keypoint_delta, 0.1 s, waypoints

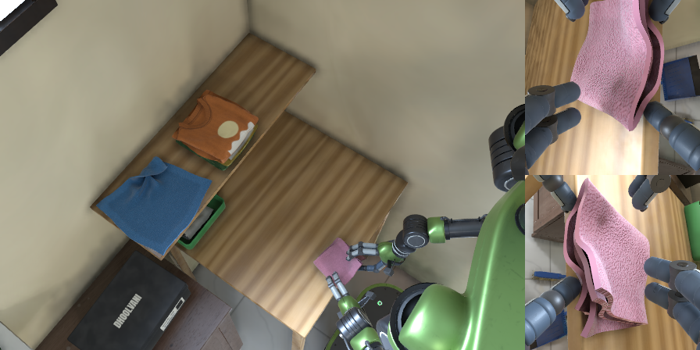R 228 1649 498, -85 52 -5, -50 -79 36, 51, tips 0 -34 145, 12 33 146, -12 34 147. L 170 1658 429, -24 52 82, 50 79 -36, 51, tips 0 34 145, 12 -34 146, -12 -33 146. Base. Camera 2493, -4 90 44, 100 4 0

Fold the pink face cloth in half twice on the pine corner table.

R497497502499497501503504497t500500500i500501500m500500500 L496496503501500498501500499t500500500i500501500m500499500 B500500500
